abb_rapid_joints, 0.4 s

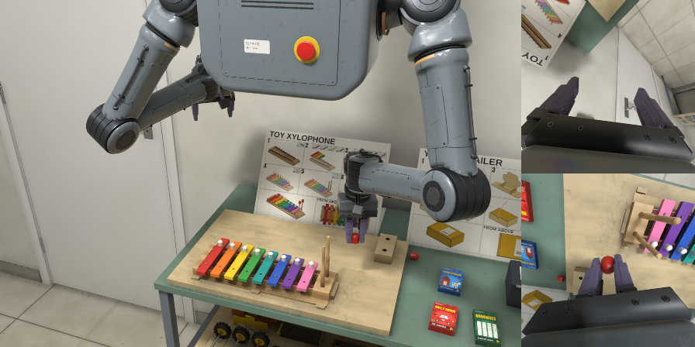R joints -29 19 -41 112 27 -77 -5, 166 -120 169, 0 0 -100, -37 93 0, 23. L joints -26 30 -6 138 32 -90 26, 347 365 394, 39 27 -88, -57 82 0, 94. Torso joints 736. Base. Camera -971 -314 944, 83 33 -46, 36 -93 -3
T_ROB_R: MoveAbsJ [-28.9,18.8,-40.7,112.3,27.3,-77.1,-4.6], vmax, fine, tool0;
T_ROB_R: g_MoveTo 22.6;
T_ROB_L: MoveAbsJ [-26.1,30.0,-5.5,137.8,31.8,-90.0,25.6], vmax, fine, tool0;
T_ROB_L: g_MoveTo 94.0;
Set_torso [736.1];
Set_base [0.0,0.0,0.0];

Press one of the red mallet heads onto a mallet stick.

T_ROB_R: MoveAbsJ [-13.6,27.1,-67.1,116.8,32.8,-86.0,3.2], vmax, fine, tool0;
T_ROB_R: g_MoveTo 0.0;
Set_base [0.0,0.1,0.0];
